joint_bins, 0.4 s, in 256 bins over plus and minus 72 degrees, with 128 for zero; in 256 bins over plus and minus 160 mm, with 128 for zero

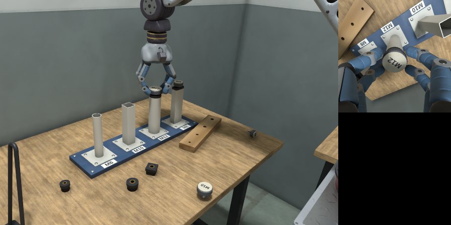R joints -10 37 85 0 59 -50, 916 107 937, -1 0 -100, 50 87 -1, 38, tips 18 -27 147, 18 27 147, -18 27 146, -18 -27 147. Torso joints 357. Base. Camera 318 695 1261, 60 -67 -44, -72 -69 6

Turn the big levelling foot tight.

128 128 128 128 129 39 76 128 129 128 128 127 128 128 128 128 128 128 128 128 128 128 128
